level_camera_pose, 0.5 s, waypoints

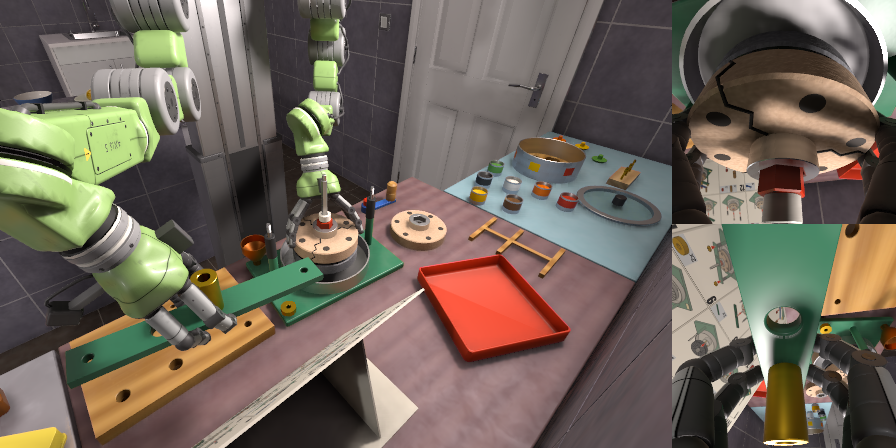R -156 347 277, 32 92 22, -56 0 83, 26, tips 18 -22 145, 18 20 145, -18 27 146, -18 -26 146. L -20 489 617, 14 91 -40, 95 -1 33, 126, tips 19 78 143, 18 -79 142, -18 -80 142, -18 79 143. Base. Camera 590, 1 59 80, 100 -1 0
R461587319532592522444500583026t500500500i500500500m500500500r500500500 L495622404514591460595499533126t500500500i500500500m500500500r500500500 B500500500

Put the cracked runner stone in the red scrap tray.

R461586319532592522444500583011t501511496i501483494m501468486r502531486 L495619404515590460595499533125t499468507i501551508m501557507r501436505
